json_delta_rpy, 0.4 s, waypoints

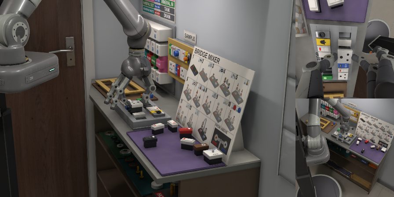R 402 291 87, -2 -3 -100, -76 -65 4, 39, tips 0 -32 175, 30 96 176, 0 30 177, -30 104 172. Base. Camera 1068 -1284 633, -35 89 -30, 93 36 0

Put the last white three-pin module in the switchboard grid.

{"arm": {"position": {"x": 0.6, "y": 0.0, "z": -1.4}, "rotation": {"roll": 0.2, "pitch": 0.1, "yaw": 0.0}, "grip": 0.16, "thumb": {"thumb_x": 0.0, "thumb_y": 14.0, "thumb_z": -4.0}, "index": {"index_x": 0.0, "index_y": -1.3, "index_z": 0.7}, "middle": {"middle_x": 0.0, "middle_y": -20.8, "middle_z": -6.8}, "ring": {"ring_x": 0.0, "ring_y": -9.6, "ring_z": 3.5}}, "base": {"forward": -0.2, "left": 0.0, "turn_left": 0.0}}
